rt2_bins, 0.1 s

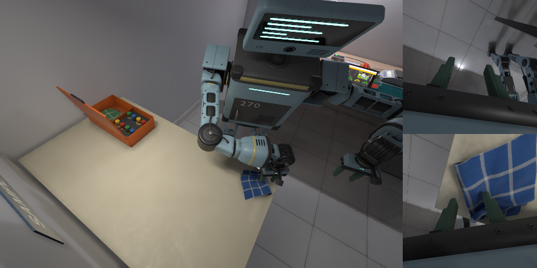R 360 93 37, 0 -1 -100, 24 -97 1, 46. L 336 389 150, -6 2 -100, -18 -98 0, 54. Base. Camera 851 -185 831, -66 -8 -74, -19 98 6

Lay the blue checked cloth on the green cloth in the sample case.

0 128 128 126 128 128 128 148 128 128 128 128 128 128 129 128 128 128
